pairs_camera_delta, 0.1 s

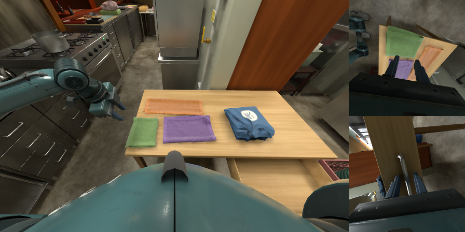R 513 444 460, 29 -48 83, 0 87 50, 34. L -217 -13 473, 18 43 88, -5 -89 45, 40. Base. Head 0 49. Camera 1349, 0 -66 -75

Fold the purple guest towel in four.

R: position x=-3 y=+6 z=-7 | L: position x=+0 y=+0 z=+0 | head pan=+0.1 tilt=+0.0
